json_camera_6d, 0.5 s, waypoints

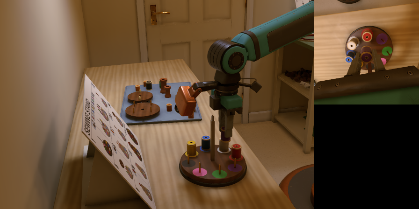R 202 76 1025, 6 92 40, 25 37 -89, 28. Camera 601, -6 -92 -39
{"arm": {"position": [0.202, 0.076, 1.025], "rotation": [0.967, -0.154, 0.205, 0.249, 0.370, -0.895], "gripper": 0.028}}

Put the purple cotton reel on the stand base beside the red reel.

{"arm": {"position": [0.221, 0.113, 0.980], "rotation": [0.967, -0.155, 0.204, 0.248, 0.362, -0.899], "gripper": 0.022}}
